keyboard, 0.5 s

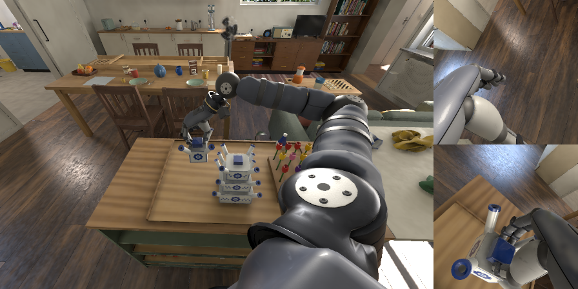R -71 394 440, 0 100 0, -100 0 -5, 30, tips 16 23 124, 24 68 125, 6 68 125, -10 42 56, -22 42 51. L -553 252 42, 0 100 0, 72 0 -70, 96, tips 15 12 123, 21 -106 124, 4 -106 125, -13 -107 122, -28 -104 102. Base. Head -46 43. Camera 706, 0 68 73, 100 0 0

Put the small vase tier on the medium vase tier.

R> d103 r23 e3 x15
